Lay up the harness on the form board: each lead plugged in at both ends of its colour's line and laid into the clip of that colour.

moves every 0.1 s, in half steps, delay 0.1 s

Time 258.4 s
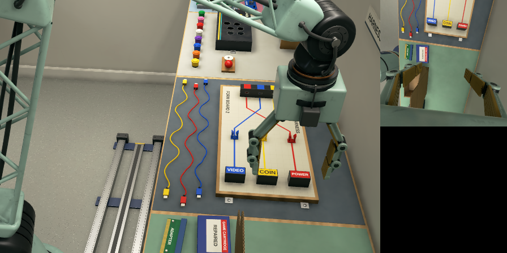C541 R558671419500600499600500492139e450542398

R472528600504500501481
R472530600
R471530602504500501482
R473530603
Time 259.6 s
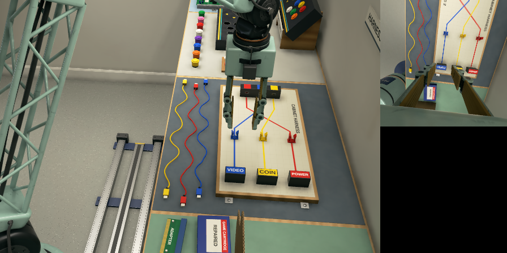C541 R539690485501600498600499492056e455548427

R474530601504500501482
R472530600
R474530601504500501493
R473532603
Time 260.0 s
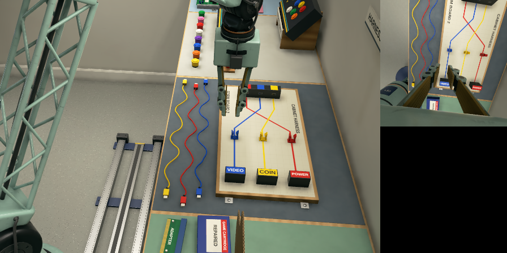C541 R533697508500600498600500492028e457553440

R473530603
R472530600
R472530600
R474530601
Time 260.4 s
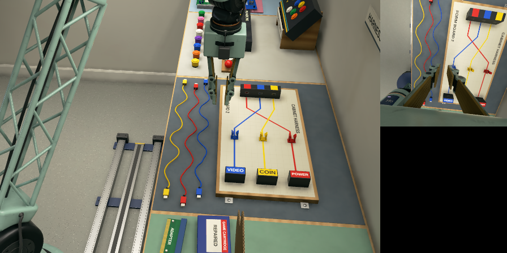C541 R527703530500600498600500492026e459560455

R474532601
R474532601
R474530601
R473530603
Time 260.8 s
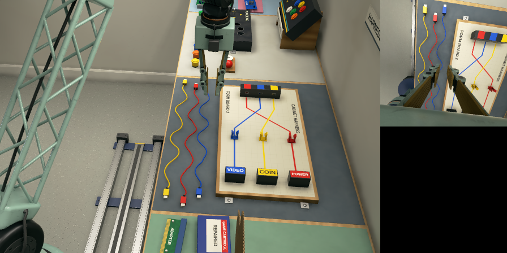C541 R522709549500600498600500492026e460569470

R474532601
R474532601
R474532601
R476530595
